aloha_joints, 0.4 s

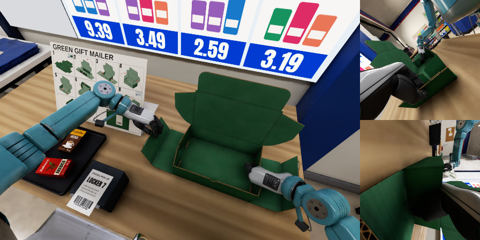R joints 13 34 -32 106 52 -37 -79, 473 -135 22, 68 4 -73, -1 100 5, 0, tips 15 41 124, 19 53 125, 5 54 124. L joints 34 43 -28 77 106 -76 -85, 467 236 68, 3 -36 -93, -7 93 -36, 0, tips 15 -37 124, 21 -50 125, 4 -52 125. Torso joints 294. Base. Head 19 50. Camera 145 26 595, 61 21 -77, 33 -94 0
[0.594, 0.743, -0.497, 1.341, 1.849, -1.319, -1.477, 0.00, 0.015, -0.037, 0.124, 0.021, -0.050, 0.125, 0.004, -0.052, 0.125, 0.227, 0.597, -0.559, 1.854, 0.901, -0.647, -1.382, 0.00, 0.015, 0.041, 0.124, 0.019, 0.053, 0.125, 0.005, 0.054, 0.124, 0.294, 0.000, 0.000, 0.000, 0.337, 0.874]

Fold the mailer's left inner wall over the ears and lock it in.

[0.661, 0.770, -0.592, 1.502, 1.671, -1.282, -1.241, 0.00, 0.016, -0.049, 0.120, 0.020, -0.043, 0.122, 0.005, -0.048, 0.123, 0.222, 0.598, -0.566, 1.835, 0.910, -0.613, -1.413, 0.00, 0.019, 0.066, 0.112, 0.020, 0.034, 0.116, 0.005, 0.044, 0.119, 0.294, 0.000, 0.000, 0.001, 0.340, 0.874]
